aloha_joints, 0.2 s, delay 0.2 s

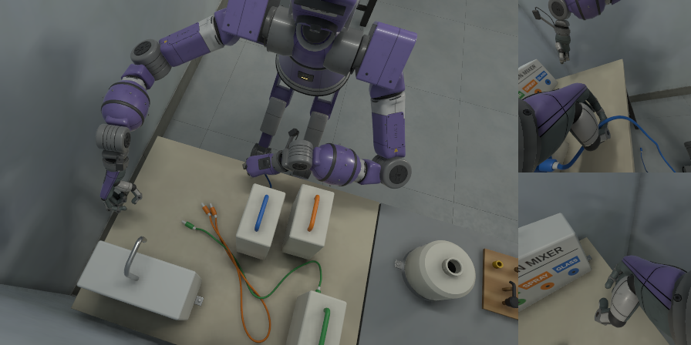R joints 76 57 -41 83 63 -64 75, 621 -342 881, 16 59 -79, 68 -64 -34, 12, tips 17 28 106, 17 66 108, 6 44 74, -10 40 66. L joints 68 32 -64 125 52 -66 16, 350 -53 828, -15 -12 -98, -44 89 -5, 0, tips 17 -41 107, 19 -51 108, 7 -45 63, -10 -43 56. Torso joints 392. Base. Camera 802 67 1840, -40 -9 -91, -35 94 5
[1.181, 0.565, -1.113, 2.177, 0.901, -1.155, 0.276, 0.00, 0.017, -0.041, 0.107, 0.019, -0.051, 0.108, 0.007, -0.045, 0.063, -0.010, -0.043, 0.056, 1.319, 0.995, -0.718, 1.444, 1.107, -1.109, 1.301, 0.13, 0.017, 0.028, 0.106, 0.017, 0.066, 0.108, 0.006, 0.044, 0.074, -0.010, 0.040, 0.066, 0.392, 0.000, 0.000, 0.000]

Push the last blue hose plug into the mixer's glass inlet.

[1.162, 0.476, -1.102, 2.131, 0.861, -1.130, 0.403, 0.00, 0.019, -0.049, 0.102, 0.021, -0.043, 0.103, 0.007, -0.044, 0.063, -0.010, -0.042, 0.056, 1.319, 0.996, -0.718, 1.444, 1.108, -1.108, 1.300, 0.13, 0.017, 0.028, 0.106, 0.017, 0.066, 0.108, 0.006, 0.044, 0.074, -0.010, 0.040, 0.066, 0.392, 0.000, 0.000, 0.000]
